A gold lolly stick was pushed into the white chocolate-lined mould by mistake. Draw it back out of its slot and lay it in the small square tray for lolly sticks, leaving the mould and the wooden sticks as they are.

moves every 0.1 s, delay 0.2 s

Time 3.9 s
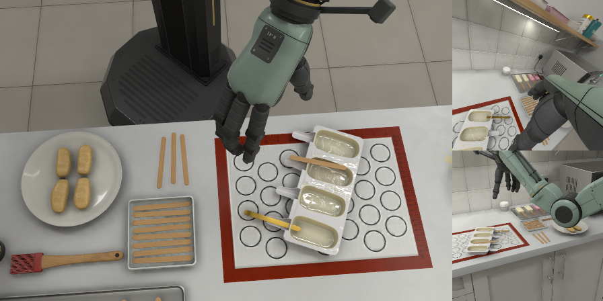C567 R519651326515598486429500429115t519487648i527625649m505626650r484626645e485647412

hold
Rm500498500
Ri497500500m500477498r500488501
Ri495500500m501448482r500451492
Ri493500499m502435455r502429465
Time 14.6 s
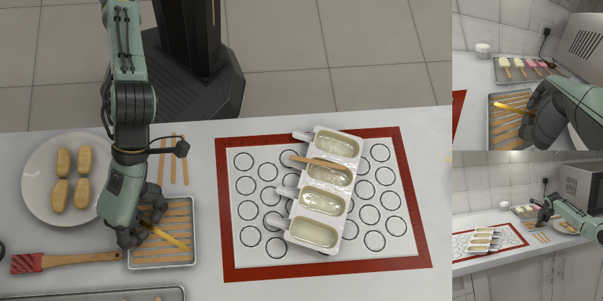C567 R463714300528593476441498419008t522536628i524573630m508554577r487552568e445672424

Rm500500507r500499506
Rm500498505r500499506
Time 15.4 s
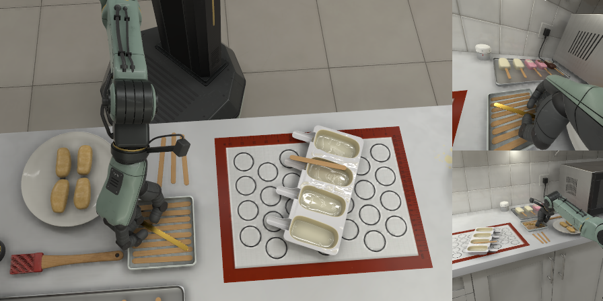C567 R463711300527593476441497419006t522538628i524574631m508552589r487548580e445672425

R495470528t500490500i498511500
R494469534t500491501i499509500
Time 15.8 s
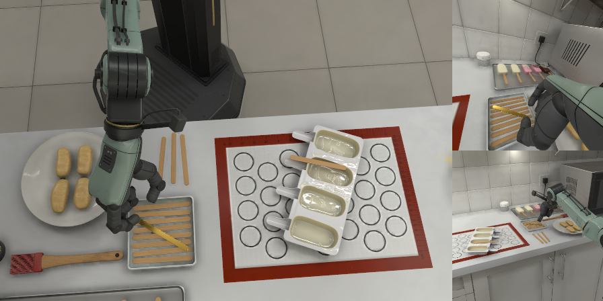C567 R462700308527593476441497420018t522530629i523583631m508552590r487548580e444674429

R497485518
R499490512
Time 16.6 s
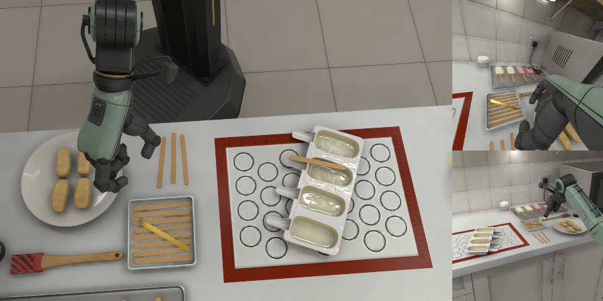C567 R460689321527593477441497420028t522524629i522589631m508552590r487548580e443677436

hold
hold
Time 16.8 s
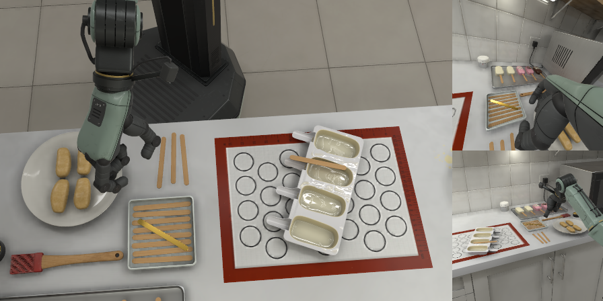C567 R460689321527593477441497420028t522524629i522589631m508552590r487548580e443677436

hold
hold
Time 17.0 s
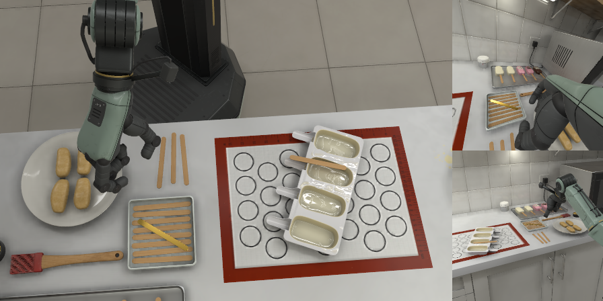C567 R460689321527593477441497420028t522524629i522589631m508552590r487548580e443677436

hold
hold
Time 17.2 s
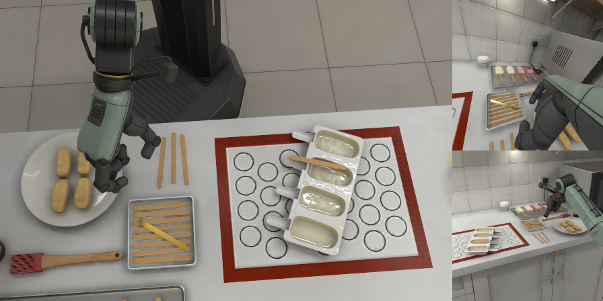C567 R460689321527593477441497420028t522524629i522589631m508552590r487548580e443677436

done
